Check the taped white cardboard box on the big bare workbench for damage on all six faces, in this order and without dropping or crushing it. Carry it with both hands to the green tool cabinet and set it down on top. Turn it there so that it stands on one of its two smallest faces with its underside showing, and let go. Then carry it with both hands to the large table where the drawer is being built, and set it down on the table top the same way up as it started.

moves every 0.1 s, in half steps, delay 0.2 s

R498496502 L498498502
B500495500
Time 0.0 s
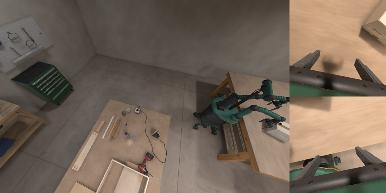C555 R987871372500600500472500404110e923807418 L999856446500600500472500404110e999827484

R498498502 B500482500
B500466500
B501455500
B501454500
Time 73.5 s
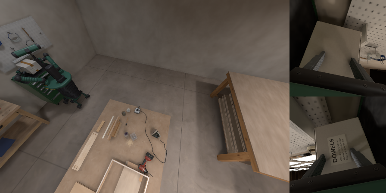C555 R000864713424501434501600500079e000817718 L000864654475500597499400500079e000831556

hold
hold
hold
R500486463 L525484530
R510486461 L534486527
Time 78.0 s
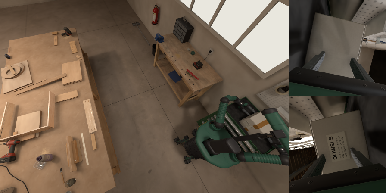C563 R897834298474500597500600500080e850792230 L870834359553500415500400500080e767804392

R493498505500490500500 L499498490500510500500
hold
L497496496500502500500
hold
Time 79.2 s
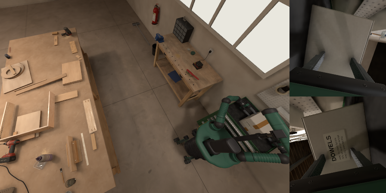C563 R896834302465500594500600500080e852795232 L872834356545500411500400500080e772806392

R491496518 L510496473
R490496519 L509496471
hold
hold
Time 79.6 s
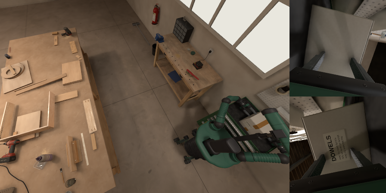C563 R895834302464500593500600500080e852795232 L872834356545500411500400500080e772806392

R490496519
R489486521 L509486471
R488472523 L510472469
R488452523495500509500 L510450469497500510500
R483436523491500518500 L506436467492500519500
R480438524489500524500 L504438468489500524500
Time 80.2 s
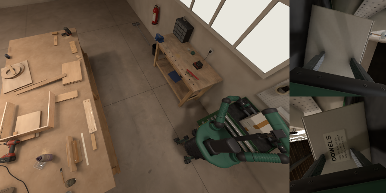C563 R896833302464500593498600499079e851794232 L873832356545500411501400501079e772804391

R482448525488500527500 L507448470489502528500
R486456526486500531500 L512456470487502532500
R486458526486500531500 L510458469487502532500
R482460525487500529500 L504460468487500532500
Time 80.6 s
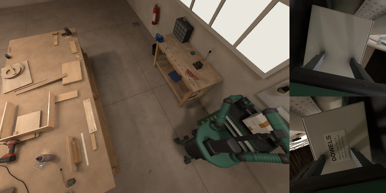C563 R896823302464501593478597491079e848790232 L873823356545501411522403509079e773799388

R482462525487498529500 L502460467488500530500
R482464525487498529500 L506466467487502529500
R484470525486498531500 L508472468486502531500
R484476525487498532500 L508472468487502532500
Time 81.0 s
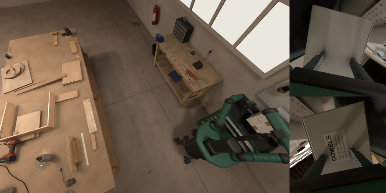C563 R897817302464503593456587480079e847789233 L873817356545503411544412519079e773796385

R480476525488500530500 L504474468487502532500
R480478525487498529500 L503478465487502529500
R478482524488498530500 L503482465487502529500
R480488525487498532500 L505486466486502531500
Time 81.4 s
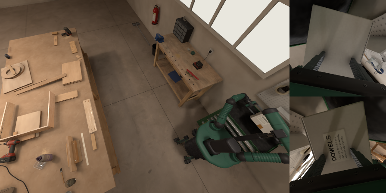C563 R897815302464504593436572472079e846788233 L874815356544504410564428528079e774794383

R482490525487498532500 L505488466486502531500
R480492525487498532500 L502492467486502531500
R478494524488498530500 L502494467486502531500
R478498524488498530500 L503498465486502531500
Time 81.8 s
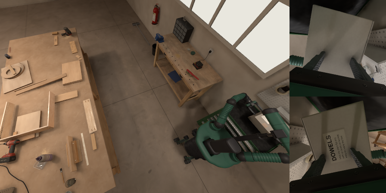C563 R897815302463505593421551466079e846788234 L874815356543505410579449534079e776794382

R480502525487498532500 L503502465486502531500
R480508525489498533500 L503504465486502531500
R476510523490500531500 L503508465484502530500
R476514523489500528500 L503516465485502528500
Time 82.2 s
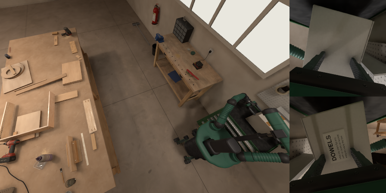C563 R896817302462506592411526461079e847789234 L873818356541506409588474538079e777794382

R480516524489498524500 L502518467488502526500
R480520524493498517500 L502518467492500519500
R480522524498498512500 L502518467494500511500
R480514525 L504512468
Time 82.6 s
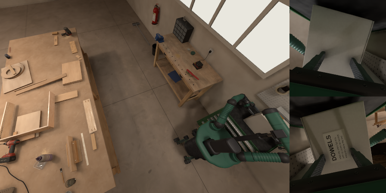C563 R896823302461506592408504460080e849791234 L872824356540506408592496540079e778796383

R481506526 L505506469
R481502526 L505506469
hold
hold
